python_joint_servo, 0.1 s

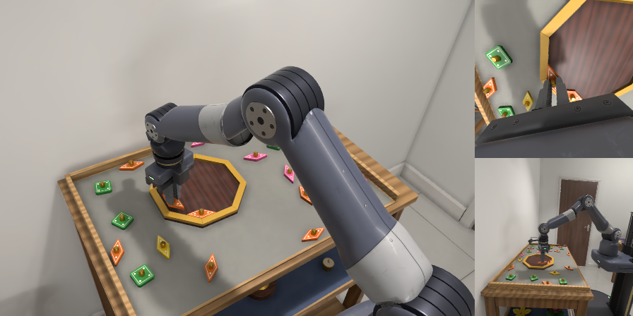R joints -15 58 60 0 62 -5, 616 150 63, -1 0 -100, 34 -94 0, 12. Torso joints 502. Base. Camera -41 414 831, 61 -41 -67, -53 -85 4
arm.servo_j([-0.263, 1.019, 1.048, 0.001, 1.079, -0.087])
arm.gripper.move(0.012)
torso.move(0.502)
base.move(0.000, 0.000, 0.000)

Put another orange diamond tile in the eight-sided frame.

arm.servo_j([-0.261, 1.020, 1.046, -0.001, 1.075, -0.092])
arm.gripper.move(0.008)
